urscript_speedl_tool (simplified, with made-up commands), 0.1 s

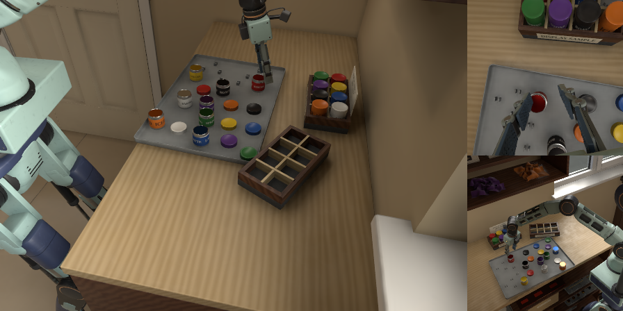R 114 555 967, 24 97 3, 17 -1 -99, 56. Base. Camera 637, 2 69 73, 100 -3 0

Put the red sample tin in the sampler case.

speedl(in_tool([0.002, -0.005, 0.002, 0.01, 0.03, 0.01]), a=5)
rq_move(152)
set_base([0.000, 0.000, 0.00])
